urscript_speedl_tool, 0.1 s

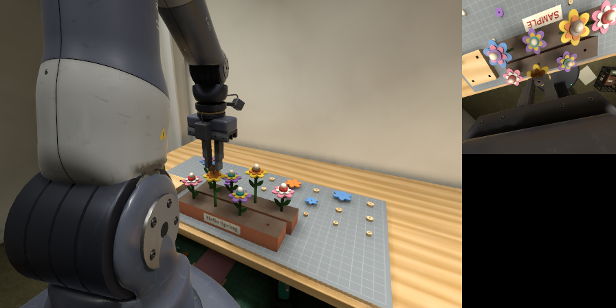R -47 244 510, 0 100 0, 86 0 -51, 20. Base. Camera 421, -1 39 92, 100 1 0

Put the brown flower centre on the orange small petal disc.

speedl(in_tool([-0.001, 0.009, 0.048, 0.00, 0.00, 0.00]), a=5)
rq_move(222)
set_base([0.000, 0.000, 0.00])
